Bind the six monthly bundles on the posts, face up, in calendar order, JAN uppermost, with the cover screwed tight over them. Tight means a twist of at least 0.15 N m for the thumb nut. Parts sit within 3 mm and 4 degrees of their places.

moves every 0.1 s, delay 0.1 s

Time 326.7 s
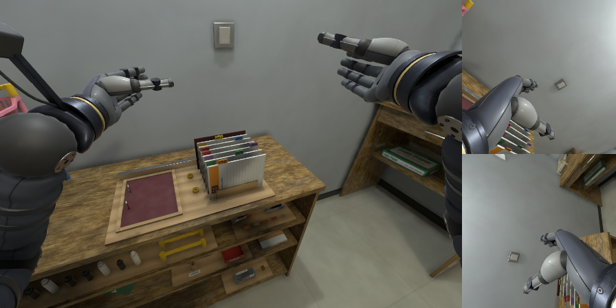C534 R545507342442483579574528561096t515488623i521606624m504606625r487607622l472604602e605568299 L460520349572494569570501428096t515512623i521394624m504394625r487393622l472396602e396589294 E500534

hold
R500498500 L500498500
R500492500e500492500 L500492500e500492500
R500485500e500484500 L500484500e500484499
R500478499e500478500 L500478499e500478500
R500473499e498475502 L500474499e501475503
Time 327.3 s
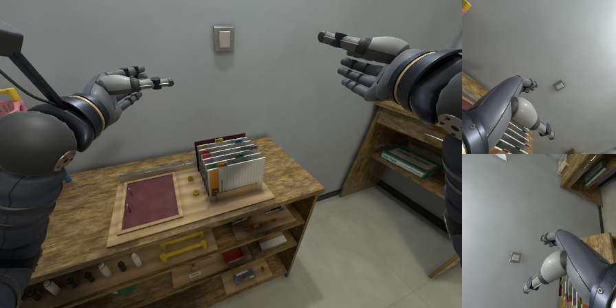C534 R545506342442483579574528561096t515488623i521606624m504606625r487607622l472604602e605569299 L460519349572494569570501428096t515512623i521394624m504394625r487393622l472396602e396589294 E500534

R500475500e499476502 L500476500e501477503
R500479500e499480501 L500479500e501480501
R500480500e500480500 L500480500e500480500
R500480500e500480500 L500479499e500480500
R500482499e501481499 L500481499e500481499
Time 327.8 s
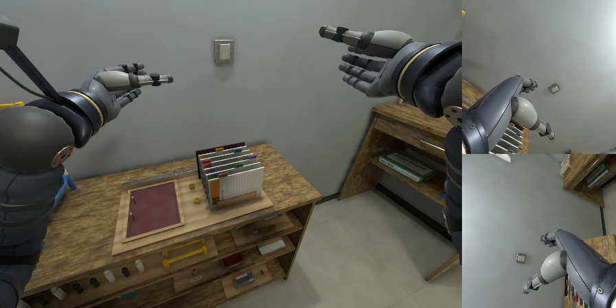C534 R545505343442483579574529561096t515488623i521606624m504606625r487607622l472604602e604567300 L460518349572494569570501428096t515512623i521394624m504394625r487393622l472396602e396587295 E500534

R500481500e500481499 L500481500e500481499
R500479500e500479500 L500480500e499479499
R500482500e501481499 L500482500e499481498
R500488500e502487497 L500488500e498487496
L500495500
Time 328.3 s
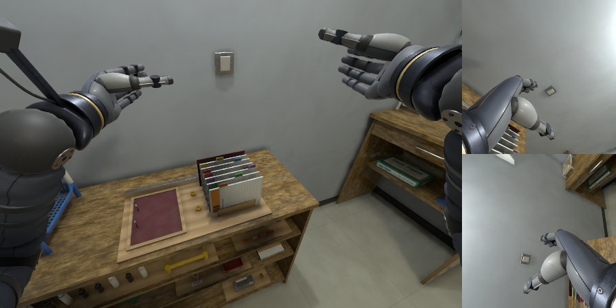C534 R545507343442483579574528561096t515488623i521606624m504606625r487607622l472604602e605568299 L460520349572494569569501428096t515512623i521394624m504394625r487393622l472396602e396589294 E500534

hold
hold
R500499500
hold
B501500502
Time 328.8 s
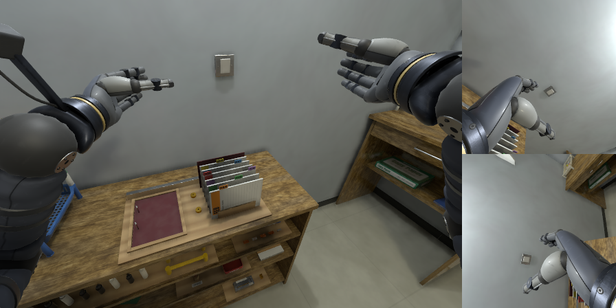C534 R545507342442483579574529561096t515488623i521606624m504606625r487607622l472604602e605569299 L460520349572494569570501428096t515512623i521394624m504394625r487393622l472396602e396589294 E500534

B503500511
B508500527
R498500502 L498500501 B513501544
L496501502 B517501557
R496501503 B519501565
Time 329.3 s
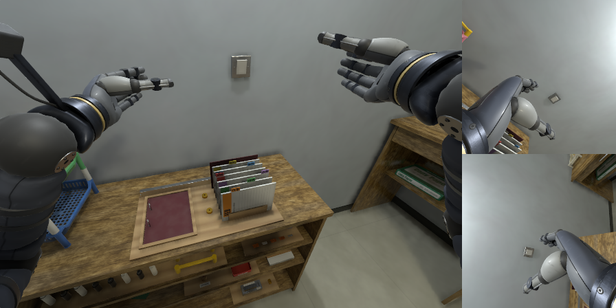C534 R545507343442483579574529561096t515488623i521606624m504606625r487607622l472604602e604568299 L459520349572494569570501428096t515512623i521394624m504394625r487393622l472396602e395589294 E500534

B520501568
R499499499 L500499498 B520501569
B519501564
B516501555
L500500500 B513501542
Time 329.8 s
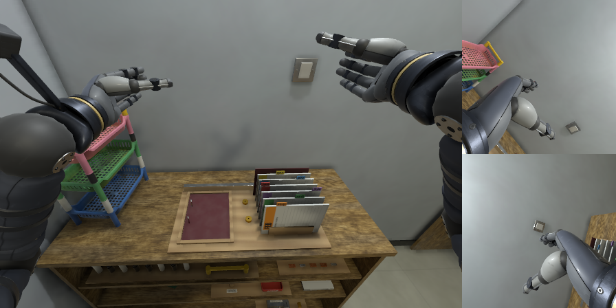C534 R545507343442483579574529561096t515488623i521606624m504606625r487607622l472604602e605568299 L459520349572494569570501428096t515512623i521394624m504394625r487393622l472396602e395589293 E500534

R502499498 B508500527
R503499497
R504500496 L504499498
hold
L501499500
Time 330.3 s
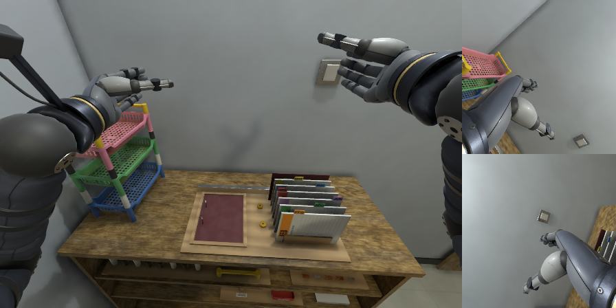C534 R545507342442482579574528561096t515488623i521606624m504606625r487607622l472604602e604569299 L460520349572494569569501428096t515512623i521394624m504394625r487393622l472396602e395589294 E500534

hold
R498500502
hold
hold
hold
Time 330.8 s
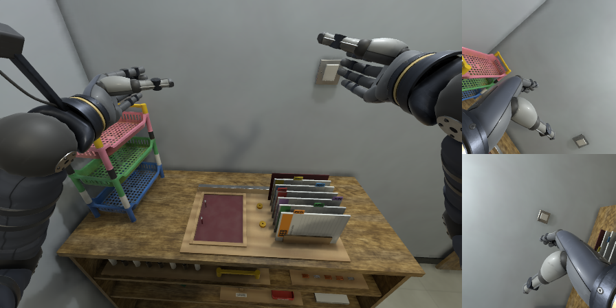C534 R545507343442483579574528561096t515488623i521606624m504606625r487607622l472604602e605569299 L460520349572494569570501428096t515512623i521394624m504394625r487393622l472396602e396589294 E500534

hold
E498503
E490519
E478541
E469557
E471553
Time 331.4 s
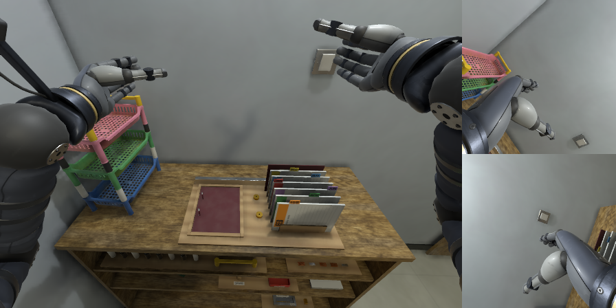C542 R537504347436483575570528566096t515488623i521606624m504606625r487607622l472604602e599566307 L451518347567494574574501433096t515512623i521394624m504394625r487393622l472396602e391586288 E496542

hold
hold
hold
hold
hold
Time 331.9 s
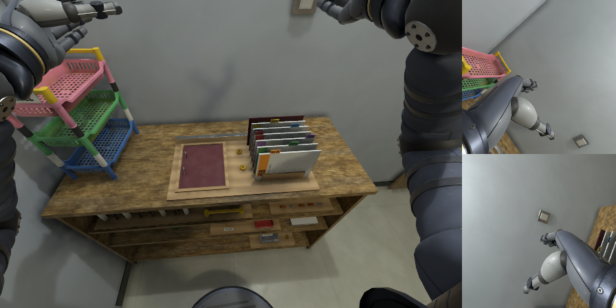C549 R529502350431483571565529570096t515488623i521606624m504606625r487607622l472604602e594564315 L444515345562494578579501438096t515512623i521394624m504394625r487393622l472396602e388584282 E492548

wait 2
R504506501500498497500t500507501i500493501m500492500r500493500l500495503 L499506501499500503500t500493501i500507501m500508500r500508500l500505503
R510515503500496494500t500512501i500488501m500488500r500488500l500491505 L498514502499501507500t500489501i500512501m500512500r500512500l500509505
R519527506500494490500t500512501i500487501m500488500r500488500l500491504 L497524503498502512500t500488501i500513501m500512500r500512500l500509504
R526536508499491486500t500512500i500489500m500488500r500488500l501490504 L495533503497502516500t500488500i500511500m500512500r500512500l501510504
R531543509499489483500t500512500i500489500m500488500r500488500l501492503 L494541504497503519500t500488500i500511500m500512500r500512500l501508503e478506463
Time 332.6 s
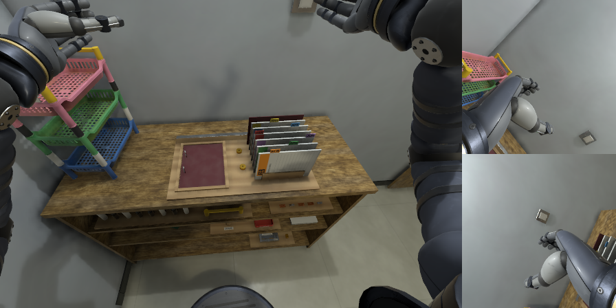C549 R536513353424494564562520576075t515502624i521591626m504592625r488593622l472594607e608573303 L442526347563506577576511436075t515499624i521409626m504408625r488407622l472406607e383587274 E492548

R533546509499488482500t500513500i500489500m500488500r500488500l500487502e555514426 L494544505496503521500t500488500i500511500m500512500r500512500l500513502e477503462
R531545509500488482500t500513500i500489500m500488500r500488500l500486501e548500426 L494544505496503521500t500487500i500511500m500512500r500512500l500514501e481499466
R528542509500489483500t500511500i500488500m500488500r500488500l500489500e527506444 L494542505497503520500t500489500i500512500m500512500r500512500l500511500e485498471
R526542510499489483500t500509500i500488500m500488500r500488500l500490499e509518463 L494542506496502519500t500490500i500512500m500512500r500512500l500510499e486497476
R530548512499488481500t500509500i500487500m500488500r500488500l500489500e505520467 L493546508496502521500t500491500i500513500m500512500r500512500l500511500
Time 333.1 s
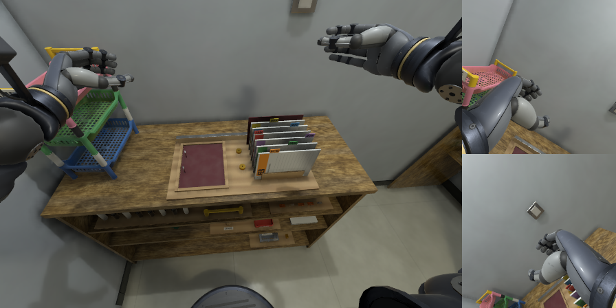C549 R550535357414518548550504587042t515518624i521575626m504575625r488575622l472577609e626580272 L439547349560532573565532432042t515482624i521425626m504425625r488425622l473423609e373587257 E492548

R535555513499487479500t500509500i500487500m500488500r500488500l500489500e505512469 L493553508495503525500t500491500i500513500m500512500r500512500l500511500
R538558513499486477500t500510500i500494500m500492500r500492500e504507476 L494556507495504527500t500490500i500506500m500511500r500511500l500511500
R537558513499485477500t500510500i500494500m500494500r500494500l500495500 L494556507495504527500t500489500i500507500m500506500r500505500l500505500
R535557513500485477500t500502499i500496499m500498499l500496500 L493557508495503526500t500498499i500504499m500501499r500503500l500504500
R532557513500486478500t501511496i500490497m500495498r500498500 L493558509495503526500t501489496i500510497m500504498
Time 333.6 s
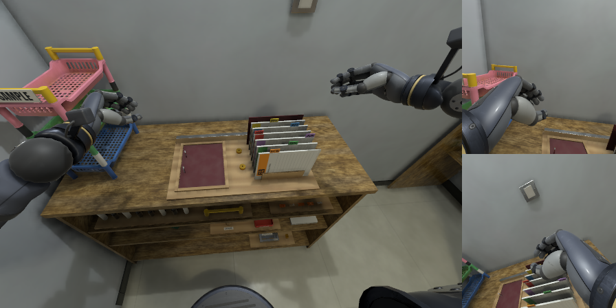C549 R569566363418552526525491596014t515532625i521561626m504561626r488561622l472564609e628584261 L435577353542563566541551425013t515468625i521440626m504440626r488440622l472438609e369586249 E492548

R526552511499488481500t500502499i500498499m500499499 L495557508495503526500t500499500i500502500m500501500
R518546508499491484500t501512497i500495498m500497499 L495555508496503525500t501488497i500505498m500503499e504507504
R509538505500494489500t502519493i499491497m500495499 L495552508496503521500t502480492i499509496m500505498
R500532503500497494500t503526489i499487495m500493498 L496547509497502516500t499503502i500497501m500500501
R495525502t499491503i500506502m500502501 L498541510498502511500t499506502i500497501m500498501
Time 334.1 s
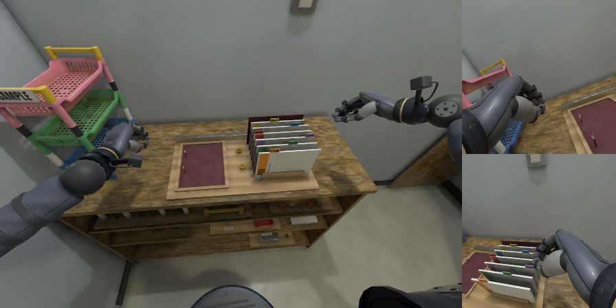C549 R580591367432572512504487599000t516545620i521554624m504555623r488560622l472562609e627586262 L431607357514580558512557419000t516456621i521447623m504445623r488441622l472439609e373591250 E492548

R493520502t500489504m500505502 L498536511499501506500t500508504i500496502
R494514501t500488504 L498528510499500503500t500504501
R496509500t500495502 L499522508
R498504500 L500516506
L500511504
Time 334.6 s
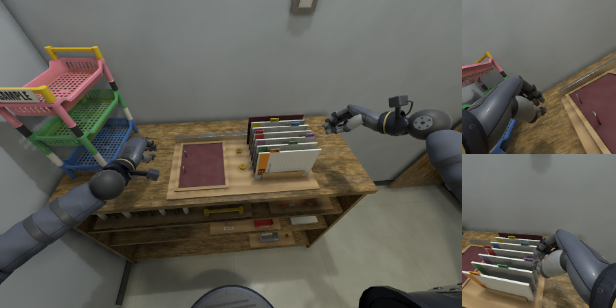C549 R577600367433573512504488599010t515535624i521559625m504559625r488560622l472562609e625590262 L430625362507582556506556417008t515465624i521442626m504442625r488441622l472439609e377597252 E492548

L500505503
hold
hold
R500500500
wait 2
R498504502
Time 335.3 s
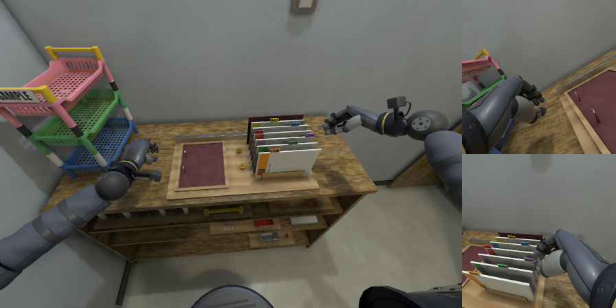C549 R577600368433573512504487599010t515535625i521559625m504559625r488560622l472562609e625590262 L430626363508582556507556417008t515465624i521442626m504442625r488441622l472439609e378598252 E492548

R494510504
R490518506501499500500
R487523508
R486523508
R486520506
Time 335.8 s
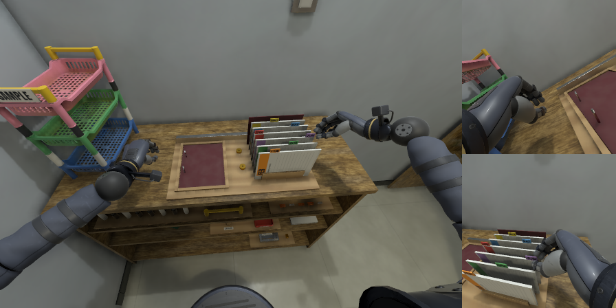C549 R572609371433573512503487599010t515535625i521559625m504559625r488560622l472562609e621595265 L430626363507582556507556417008t515465624i521442626m504442625r488441622l472439609e378598252 E492548

R488515504
R490511502
R493508501
R495506501
hold
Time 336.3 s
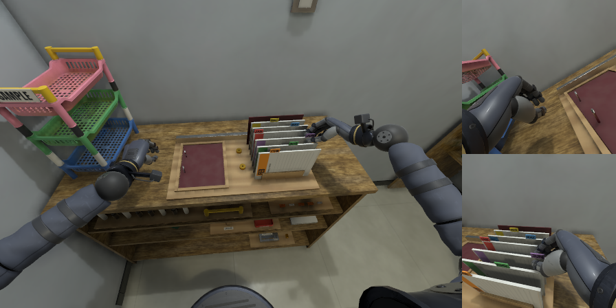C549 R567614373433573513504486599007t516536624i521559625m504556624r488560622l472562609e618599266 L430626363507582557507556418008t515465624i521442626m504442625r488441622l472439609e378598252 E492548

Rt499498500m500503501
Rm500504502
R498503500t499497500m500505502
Rt499503500i500496500m500499501r500495500l500495500
Ri500495500m500497501
Ri500495500m500496501r500494500l500494500
Rt500498500i500495500m500502500r500494500l500495500
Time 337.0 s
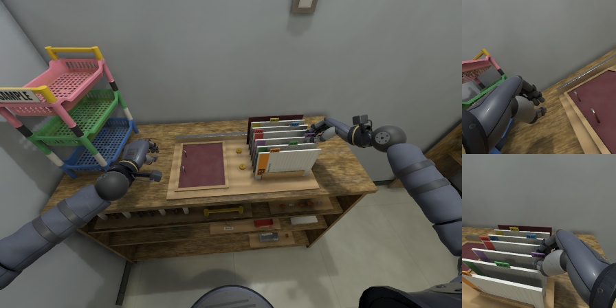C549 R567614372433573513504486599003t515537625i521555626m504554626r487555622l472556609e618599266 L430626363508582556507556417008t515465624i521442626m504442625r488441622l472439609e378598252 E492548

Rt501506498i500497499m500498499r500498499l500495500
Rt502521492i499491496m500495497r500496498
Rt504533484i499486492m500492496r501495498
Rt505535481i499483491m501491495r501495498
Rt505533482m501490495r501494497
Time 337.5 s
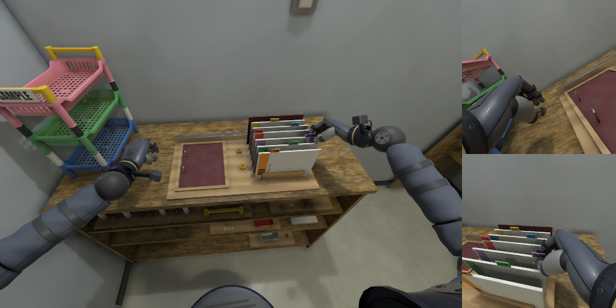C549 R567615372433573512503486599000t515540623i520554625m504554625r487554622l472552609e618599266 L430626363508582556507556417008t515465624i521442626m504442625r488441622l472439609e378598252 E492548

Rt504532483r501493497
Ri503482492
Ri503482492r501494497
hold
L500500500
R498496500499500498500t504531484i501483492
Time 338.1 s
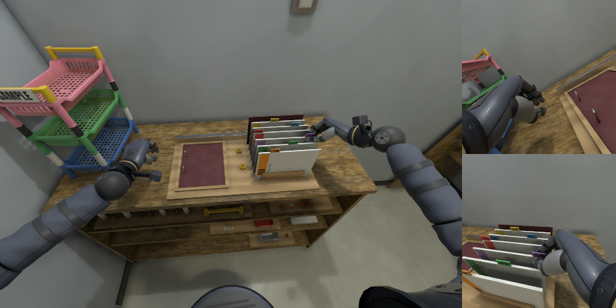C549 R567615372433573512503486599000t515540623i519554625m505554625r487554622l472552609e618599266 L430626363508582556507556417008t515465624i521442626m504442625r488441622l472439609e378598252 E492548

R495489500500500494500
R490478500501500489500t503530485
R486469498501500485500
R481460498501500481500
R478454498501501480500
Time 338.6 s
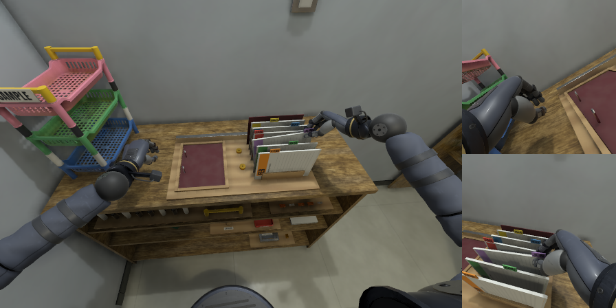C549 R562605372447584513500485599000t515540623i519554625m505554625r487554622l472552609e620591273 L430626363507582556507556417008t515465624i521442626m504442625r488441622l472439609e378598252 E492548

R473449498502501482500
R468446497501500486500
R463443496501500490500
R459442496500501493500t502529486i500483493m500491496r501497499
R459447496498502496500
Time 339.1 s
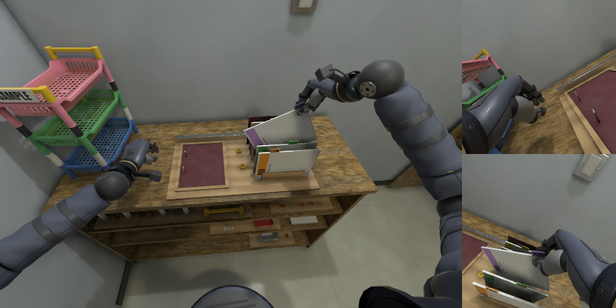C549 R547578370472595515496483599000t516540623i519555625m505553625r488551620l472552609e609582298 L430626363507582556507556417008t515465624i521442626m504442625r488441622l472439609e378598252 E492548

R463456497495504498500i501481491m500492496
R468470497491509502500e467473534
R474482497488513505500e474472525
R479494497484516507500e486471516
R482502498482518509500t500528486i500481492m501493497r500498499e491472511
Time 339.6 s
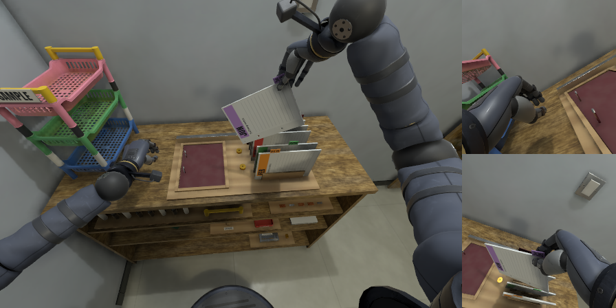C549 R529561368472596504512499599000t517541624i520555625m504553625r488551620l472552609e593568315 L430626363508582556507556417008t515465624i521442626m504442625r488441622l472439609e378598252 E492548

R484506498481520510500e493475508
R484506498481520510500e490480508
R484506498481520509500t499528486i502480491r500499500e484491509
R484506497481520509500e479498510
R483506497481520510500
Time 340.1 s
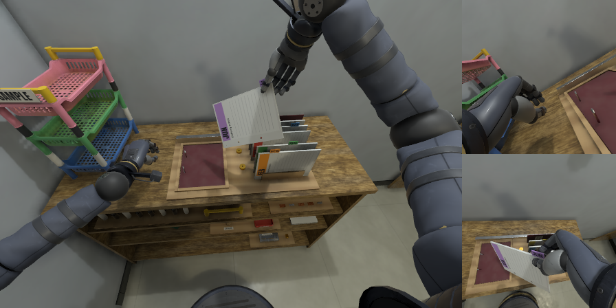C549 R520564366454588485543537583000t516541624i517555625m504552625r488550620l472552609e586560320 L430626363508582556507556417008t515465624i521442626m504442625r488441622l472439609e378598252 E492548

R484507497481520510500i503479490
R484510496482520511500
R484514494485520512500
R484522492490519514500i501481491r500498499
R484530490495519516500
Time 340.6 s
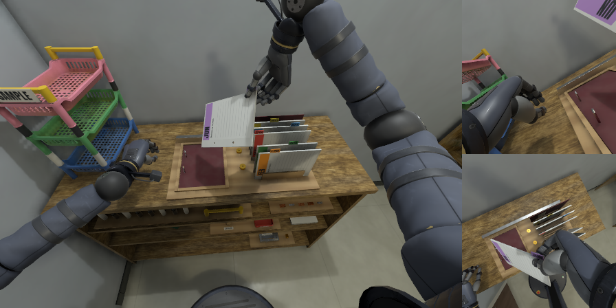C549 R509571364429568483556570544000t516540624i520554625m504552625r488550620l472552609e580568321 L430626363508582556507556417008t515465624i521442626m504442625r488441622l472439609e378598252 E492548

R484539489500520518500t499529485i500483492m500494497
R484544487504521519500i497487494e520550473
R483547486506522519500t499531484i496489495e521551466
R482548485507521519500
R482548485507521519500t500530485i499484493
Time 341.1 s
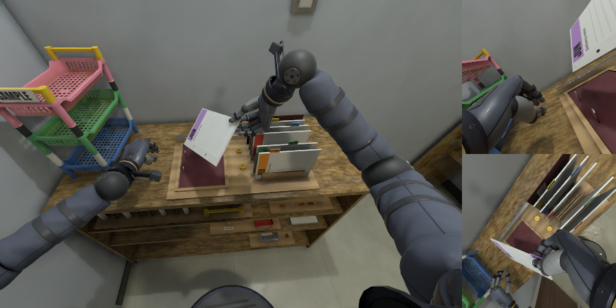C549 R500591359411543514545584530000t514539624i521555625m503553625r487550620l472552609e588594306 L430626363508582556507556417008t515465624i521442626m504442625r488441622l472439609e378598252 E492548

R481548485507521520500e497558450
R480548486507521520500e479567438
R480547486507521520500i496487494e462568425
R482543487506519517500e455557421
R485537489505516514500e454540426
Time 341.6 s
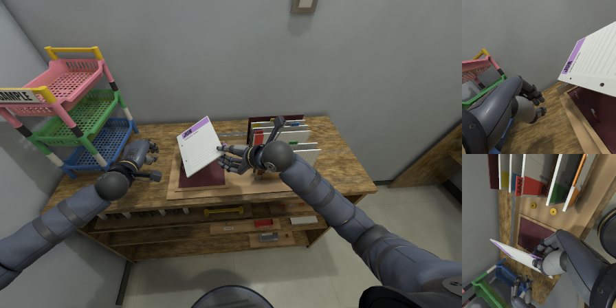C549 R489617352416504554522593528000t514539624i522554625m503553625r487551620l472552609e576626272 L430626363508582556507556417008t515465624i521442626m504442625r488441622l472439609e378598252 E492548

R489528493504512510500t501530485i498484493r501497498
R493519496503508507500
R496509498
R499503499500502501500i496487494m501495498
hold
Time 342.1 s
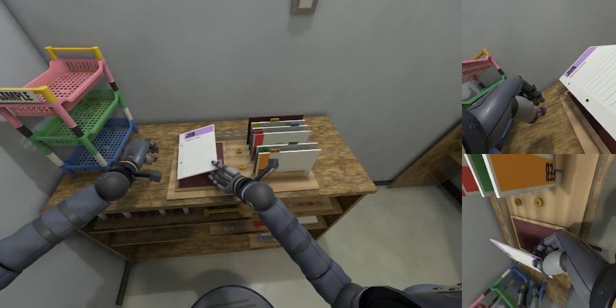C549 R486625351423493564516594529000t515539624i525553625m503553625r488551620l472552609e566633256 L430626363508582556507556417008t515465624i521442626m504442625r488441622l472439609e378598252 E492548

hold
Ri496485494
hold
hold
R500502500500500501500t502530485i500482492r500498499
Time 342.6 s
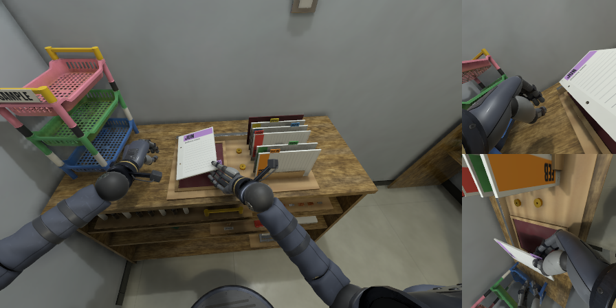C549 R486625351424493565516594529000t514539624i520555625m504553625r488550619l472552609e566633256 L430626363508582556507556417008t515465624i521442626m504442625r488441622l472439609e378598252 E492548

R500506500500501503500
R500510501499501504500
R501513501498502505500t503531485i492489495
R501511501498502504500
R501508500499501503500t505532484i493488494r501495498
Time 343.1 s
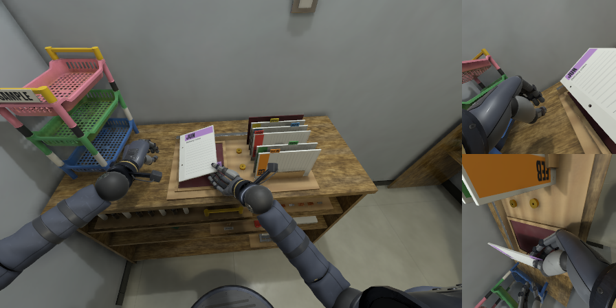C549 R486630351426491566511596526000t513538624i524553625m504553625r487552620l472552609e565633253 L430626363508582556507556417008t515465624i521442626m504442625r488441622l472439609e378598252 E492548

Rt506531485i497484492
hold
hold
hold
hold
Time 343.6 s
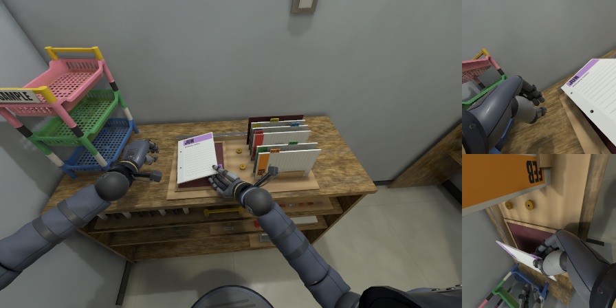C549 R486631351426490567510596526000t513539624i521554625m504554625r488551620l472552609e565633252 L430626363508582556507556417008t515465624i521442626m504442625r488441622l472439609e378598252 E492548

hold
hold
R500500500500501500500
R500500500501503500500
R500499500501504500500t507530485
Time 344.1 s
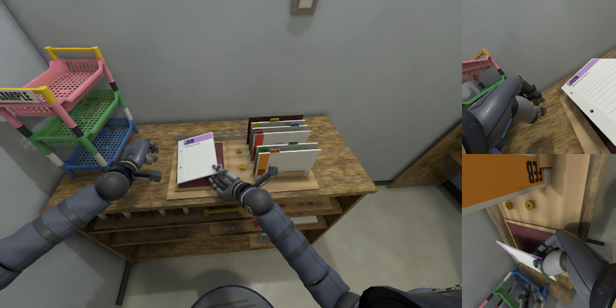C549 R486632351428490569511596526000t513539624i521554625m504554625r488551620l472552609e564634251 L430626363508582556507556417008t515465624i521442626m504442625r488441622l472439609e378598252 E492548

R500499500502505500500
R500499500502505500500
Re495501496
R501499500501502501500
hold
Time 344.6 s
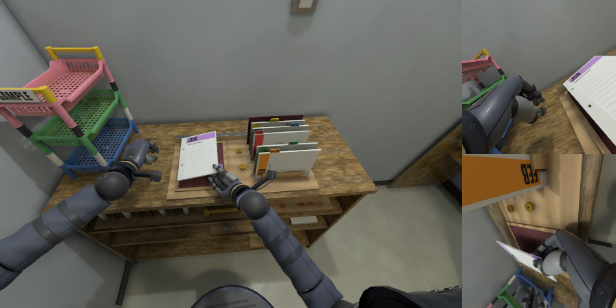C549 R487631352432489573513595527000t514539624i521555625m504553625r488551620l472552609e560634248 L430626363508582556507556417008t515465624i521442626m504442625r488441622l472439609e378598252 E492548

hold
hold
hold
hold
hold
R500500500t508530485i499482492
